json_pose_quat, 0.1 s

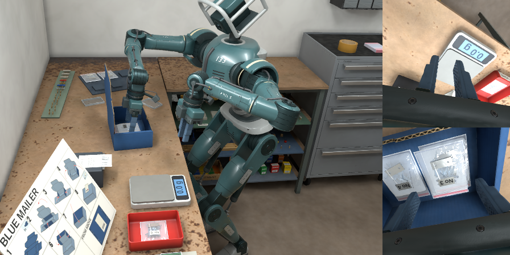R 485 -18 78, 17 -4 -98, 21 98 0, 88. L 403 290 172, 20 0 -98, 1 100 0, 24. Base. Camera 1006 1362 913, -44 -75 -50, -88 48 6
{"right": {"position": [0.485, -0.018, 0.078], "rotation": [0.089, 0.104, 0.991, -0.010], "gripper": 0.088}, "left": {"position": [0.403, 0.290, 0.172], "rotation": [0.103, 0.005, 0.995, -0.001], "gripper": 0.024}, "base": [0.000, 0.000, 0.000]}

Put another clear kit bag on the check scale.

{"right": {"position": [0.470, -0.020, 0.124], "rotation": [0.089, 0.108, 0.990, -0.011]}}
